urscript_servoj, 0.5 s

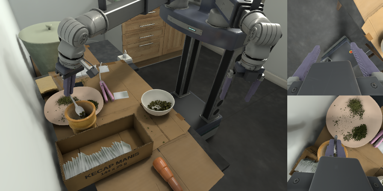R joints -30 214 229 -18 -87 95, 831 191 189, 20 -24 -95, -89 -44 -8, 5. L joints 52 2 21 0 -90 0, 311 506 177, 0 0 -100, 79 -62 0, 80. Torso joints 686. Camera 884 750 608, -42 -63 -65, -85 53 4
servoj([-0.5190, 0.214, 0.229, -0.3187, -1.5136, 1.6516]) # right
rq_move(238) # right
servoj([0.9100, 0.002, 0.021, 0.0007, -1.5685, -0.0038]) # left
rq_move(0) # left
set_torso([0.686])

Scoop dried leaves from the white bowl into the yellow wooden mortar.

servoj([-0.6678, 0.216, 0.231, -0.7921, -1.5649, 1.6263]) # right
rq_move(236) # right
